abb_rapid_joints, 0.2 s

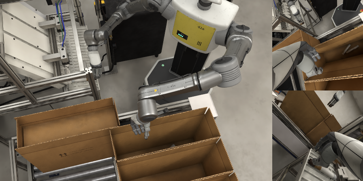R joints -13 39 15 125 72 -62 -45, 486 -408 810, 39 9 -92, 60 73 33, 33, tips 14 25 134, 25 74 136, 6 75 135, -12 74 131. L joints 121 32 -115 78 133 -58 -69, 720 59 1066, 40 41 -82, 34 76 55, 31, tips 15 -27 134, 25 -74 136, 7 -74 135, -11 -75 131. Torso joints 685. Camera 1050 198 2368, -35 -20 -91, -52 85 1
T_ROB_R: MoveAbsJ [-12.7,38.8,14.9,125.1,72.3,-62.1,-45.4], vmax, fine, tool0;
T_ROB_R: g_MoveTo 32.6;
T_ROB_R: Set_thumb [14.4,25.4,134.1];
T_ROB_R: Set_index [25.1,73.9,135.5];
T_ROB_R: Set_middle [6.5,74.5,135.4];
T_ROB_R: Set_ring [-11.7,74.5,131.0];
T_ROB_L: MoveAbsJ [120.9,31.7,-115.4,77.8,133.1,-58.2,-69.2], vmax, fine, tool0;
T_ROB_L: g_MoveTo 31.0;
T_ROB_L: Set_thumb [14.7,-26.9,134.1];
T_ROB_L: Set_index [24.9,-74.3,135.6];
T_ROB_L: Set_middle [6.6,-73.8,135.3];
T_ROB_L: Set_ring [-10.8,-74.9,131.5];
Set_torso [685.5];

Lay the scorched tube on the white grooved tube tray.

T_ROB_R: MoveAbsJ [-14.1,38.2,14.8,127.6,71.3,-62.1,-44.1], vmax, fine, tool0;
T_ROB_R: g_MoveTo 31.3;
T_ROB_R: Set_thumb [14.9,27.2,134.4];
T_ROB_R: Set_index [25.1,73.8,135.5];
T_ROB_R: Set_middle [6.5,74.4,135.3];
T_ROB_R: Set_ring [-11.7,74.8,131.0];
T_ROB_L: MoveAbsJ [120.8,31.6,-115.4,77.6,133.1,-58.2,-69.3], vmax, fine, tool0;
T_ROB_L: g_MoveTo 31.4;
T_ROB_L: Set_thumb [15.0,-26.6,134.1];
T_ROB_L: Set_index [24.9,-74.7,135.6];
T_ROB_L: Set_middle [6.6,-73.2,135.3];
T_ROB_L: Set_ring [-10.8,-74.6,131.5];
